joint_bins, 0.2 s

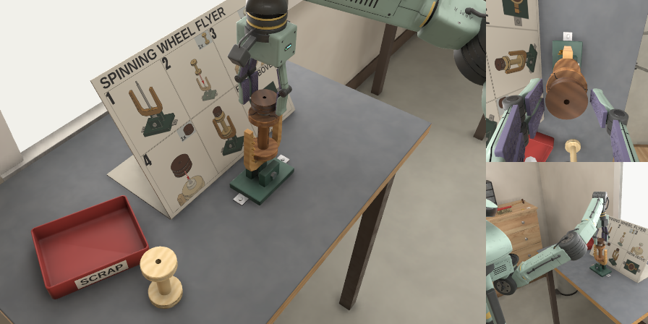R joints 51 118 -81 75 116 -105 123, 767 -82 217, 0 0 -100, -100 7 0, 58. Torso joints 615. Base. Camera 409 510 763, 40 -58 -72, -83 -56 -1

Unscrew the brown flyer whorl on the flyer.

128 128 128 128 128 128 127 88 128 128 128 128
